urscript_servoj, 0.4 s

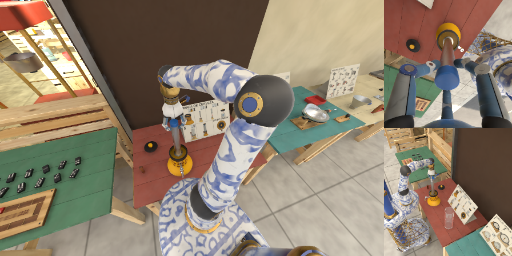R joints 98 20 97 112 -20 72 -153, 400 -86 411, 0 2 -100, -94 35 0, 34, tips 0 -26 145, 21 9 146, -24 10 146. Torso joints 571. Base. Camera 3 103 874, 54 -40 -74, -60 -80 0
servoj([1.7029, 0.3477, 1.6957, 1.9488, -0.3468, 1.2518, -2.6704])
rq_move(195)
set_thumb([0.000, -0.026, 0.145])
set_index([0.021, 0.009, 0.146])
set_middle([-0.024, 0.010, 0.146])
set_torso([0.571])
set_base([0.000, 0.000, 0.0000])

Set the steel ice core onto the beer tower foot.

servoj([1.7131, 0.1626, 1.5834, 1.9419, -0.1616, 1.2073, -2.2561])
rq_move(222)
set_thumb([0.000, -0.011, 0.139])
set_index([-0.003, -0.004, 0.132])
set_middle([0.002, -0.003, 0.132])
set_torso([0.570])
set_base([0.000, 0.000, 0.0001])
